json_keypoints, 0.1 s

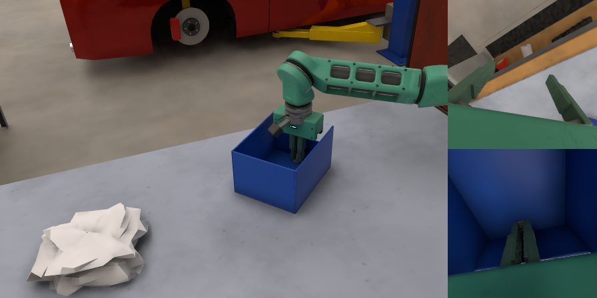R 48 -455 8, 0 0 -100, -13 -99 0, 7. L 476 -23 140, 0 0 -100, 0 -100 0, 104. Base. Camera 935 -169 686, -72 -40 -56, -44 89 -7
{"right": {"points": [48.3, -455.0, 127.8, 50.2, -441.2, 7.8, 46.7, -467.9, 7.7]}, "left": {"points": [475.6, -22.9, 259.8, 475.7, -85.0, 139.8, 475.7, 39.0, 139.7]}, "base": [0.0, 0.0, 0.000]}

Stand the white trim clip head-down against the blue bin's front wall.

{"right": {"points": [44.2, -454.2, 124.8, 45.6, -443.8, 4.8, 43.0, -463.6, 4.7]}, "left": {"points": [475.6, -22.9, 259.8, 475.7, -85.1, 139.9, 475.7, 38.9, 139.7]}, "base": [-0.1, 0.2, 0.000]}
